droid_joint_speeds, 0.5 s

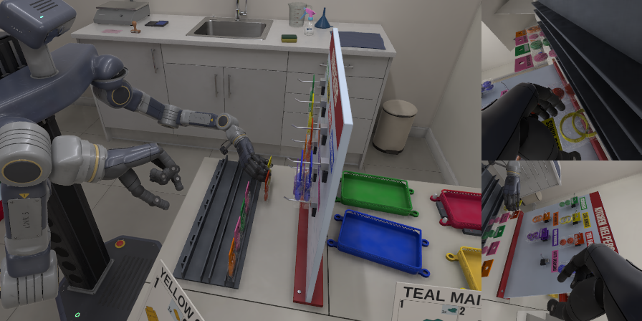R joints 54 82 -18 87 88 -102 -53, 497 -319 383, 60 0 -80, 30 93 23, 16, tips 15 25 125, 15 68 126, 7 44 74, -10 41 66, -21 39 60. L joints 57 49 -74 86 -92 39 62, 630 171 64, 90 -8 -44, 9 100 1, 63, tips 15 -8 125, 21 -86 125, 4 -85 125, -12 -87 122, -27 -88 109. Torso joints 450. Base. Camera 705 -726 788, -15 78 -60, 98 18 0

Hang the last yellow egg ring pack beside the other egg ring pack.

[0.00, 0.00, 0.00, 0.00, 0.00, 0.00, 0.00, 0.83, 0.000, 0.000, 0.000, 0.000, 0.000, 0.000, 0.000, 0.000, 0.000, 0.000, 0.000, 0.000, 0.000, 0.000, 0.000, 0.00, 0.00, 0.00, -0.01, 0.01, 0.00, -0.01, 0.44, 0.000, -0.009, 0.000, 0.000, 0.010, 0.000, 0.000, 0.010, 0.000, 0.000, 0.011, 0.000, -0.002, 0.010, 0.000, 0.000, 0.000, 0.000, 0.000]
